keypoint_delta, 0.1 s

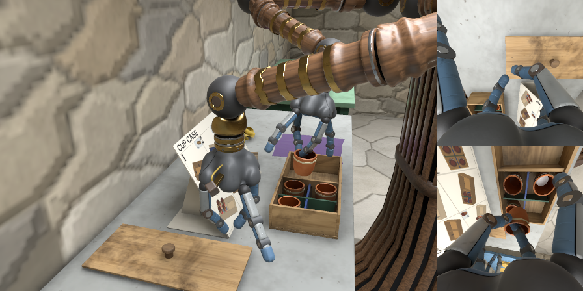R 230 423 985, -24 96 -11, 43 1 -90, 0, tips 0 -7 179, 116 0 177, -1 10 180, -116 0 177. L 14 457 669, 0 100 0, -89 0 -45, 13, tips 0 16 179, 145 0 158, 0 -16 178, -145 0 158. Base. Camera 624, -1 38 93, 100 3 0

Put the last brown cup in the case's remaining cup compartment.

R524532457501500499500499499t499524483i501500500m501461469r499500499 L500500500504500503496500499t500501499i500500500m500501501r500500500 B500500500
